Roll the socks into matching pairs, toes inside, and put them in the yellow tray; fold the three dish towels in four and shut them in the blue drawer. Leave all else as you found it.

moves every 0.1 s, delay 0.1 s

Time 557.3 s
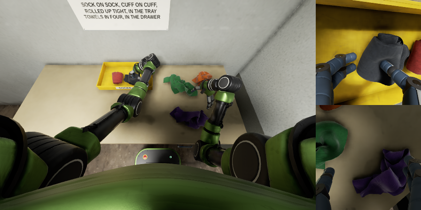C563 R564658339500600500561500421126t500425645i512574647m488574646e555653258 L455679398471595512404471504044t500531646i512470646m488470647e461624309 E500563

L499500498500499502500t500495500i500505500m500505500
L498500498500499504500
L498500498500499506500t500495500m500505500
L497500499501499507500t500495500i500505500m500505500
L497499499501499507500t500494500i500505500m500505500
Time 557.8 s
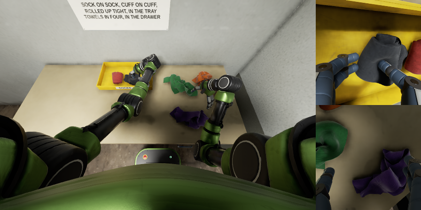C563 R567660345500600500561500421126t500425645i512574647m488574646e558655264 L457681404467594512406467503036t500527646i512474646m488474646e465625315 E500563

L497500499501499507500m500505500
L497500499500500507500t500494500i500504500m500505500
L497500499500500507500t500494500i500504500m500505500
L497501499501500507500t500494500i500504500m500505500
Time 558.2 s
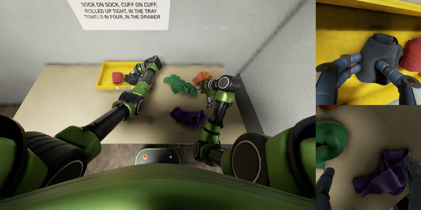C563 R567660345500600500561500421126t500425645i512574647m488574646e558655264 L456681405460591512409459502025t500522646i512479646m488480647e466623316 E500563

L497501499501499507500t500494499i500505500m500505500
L497501499501499507500t500493499i500505500m500505500
L496501499501499507500i500505500m500505500
L496501499t500494500i500505500m500506500
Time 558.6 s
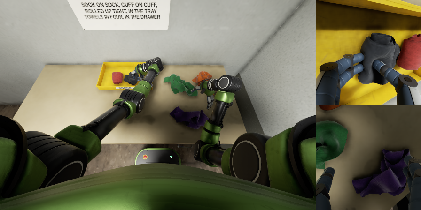C563 R564658339500600500561500421126t500425645i512574647m488574646e555653258 L452679399453587512412453501015t500516646i512484647m488484647e465619312 E500563

L496500499500500503500t500495500i500505500m500506500
L496499499500500502500t500494500i500505500m500506500
L495499499t500498499i500506499m500506499
L495499499i500507499m500507499
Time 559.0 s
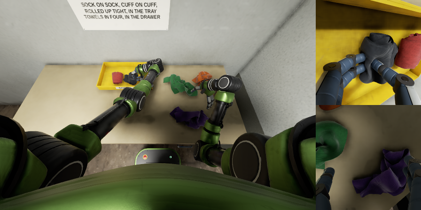C563 R564658339500600500561500421126t500425645i512574647m488574646e555653258 L452679399450585512414449501008t500513647i512487647m488489648e466617313 E500563

L495499499500499501500i500507499m500507499
Lm500507499
Li500507499m500507499
L498499499500500500500t500497499i500507499m500507499
